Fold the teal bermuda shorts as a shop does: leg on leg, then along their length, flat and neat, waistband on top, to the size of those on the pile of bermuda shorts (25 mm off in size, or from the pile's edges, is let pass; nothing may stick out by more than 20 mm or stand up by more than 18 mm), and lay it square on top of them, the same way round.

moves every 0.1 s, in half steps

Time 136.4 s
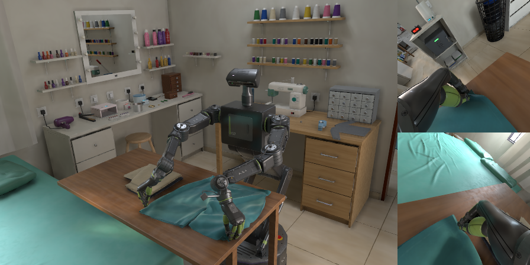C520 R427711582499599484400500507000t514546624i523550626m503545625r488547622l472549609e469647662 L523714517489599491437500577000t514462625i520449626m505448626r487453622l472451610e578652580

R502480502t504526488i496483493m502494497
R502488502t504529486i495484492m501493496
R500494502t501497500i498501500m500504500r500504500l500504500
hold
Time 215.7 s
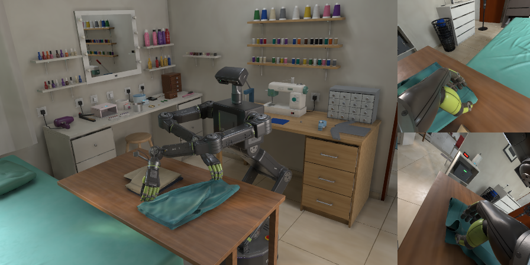C520 R516704634513597481553477418040t515519624i521574626m504574626r487574622l472577610e443645713 L422700586455589489470497595040t515481624i521426626m504426625r487425621l472423609e513650621

R494466516508502505500 L509464509503498490500
R490470519509504507500 L511468509501498488500
R487470525510502505500 L513470511501498490500
R485474525508502505500 L517474510501498490500
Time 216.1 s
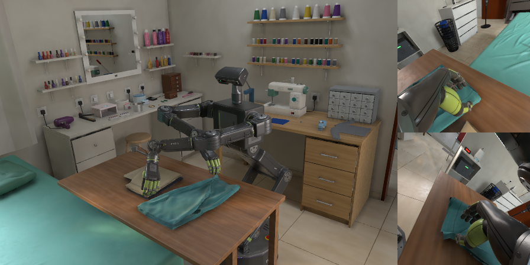C520 R513697639509599487552484416040t515520624i521574626m504574626r487574622l472577610e443635715 L424694588462592489469498595040t515481624i521426626m504426625r487425621l472423609e511646623

R488480521506502505500 L515478508501498492500
R490486515506502503500 L510484505
L506492503500500498500
hold
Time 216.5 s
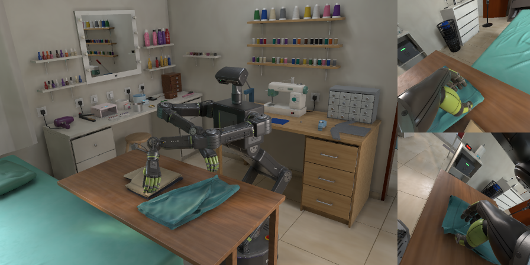C520 R511695641507599490551488415040t515520624i521574626m504574626r487574622l472577610e442631717 L426692588466593489468499595040t515481624i521426626m504426625r487425621l472423609e511645622

L504498502
hold
L504498500
B499501501
R502498502 B495503511
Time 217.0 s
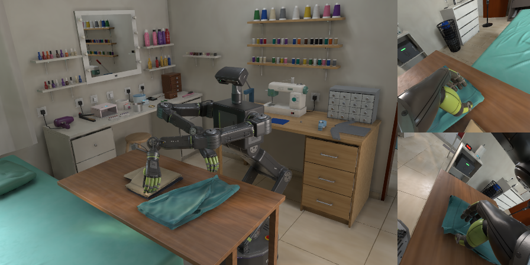C520 R511695641507599490551488415040t515520624i521574626m504574626r487574622l472577610e442631717 L426692588466593489468499595040t515481624i521426626m504426625r487425621l472423609e512645622

B486508529
B478512546
B474515553
R510498499500500502500 B475514551
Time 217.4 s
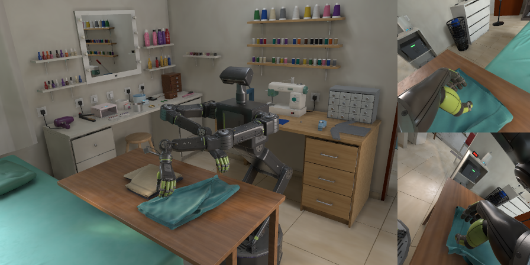C520 R528695638508599491561488422040t515520624i521574626m504574626r487574622l472577610e451630705 L450692575467593485457499590040t515481624i521426626m504426625r487425621l472423609e531644618

B481511539
R494500501 B490505520
hold
hold
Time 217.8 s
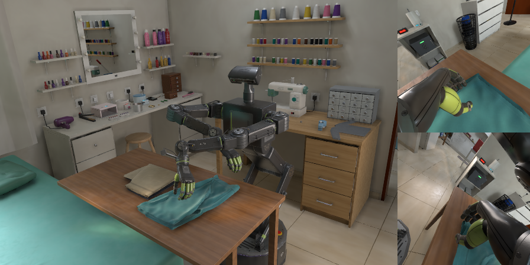C520 R540695637508599491567488426040t515520624i521574626m504574626r487574622l472577610e457631699 L466692569468593483451499587040t515481624i521426626m504426625r487425621l472423609e543645619

hold
hold
hold
hold
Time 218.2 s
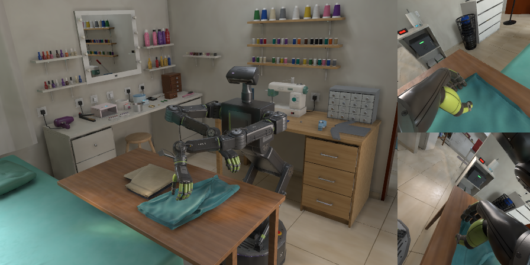C520 R539695637508599491566488426040t515520624i521574626m504574626r487574622l472577610e457631699 L465692569468593483451499587040t515481624i521426626m504426625r487425621l472423609e543645618

hold
hold
R496498502500504500500t500497501i500503500m500503500r500504500l500503500 L506496501500504500500t500504500i500496500m500496500r500496500l500496500
R492498503502508500500t500496501i500504500m500504500l500504500 L514494501500506500500
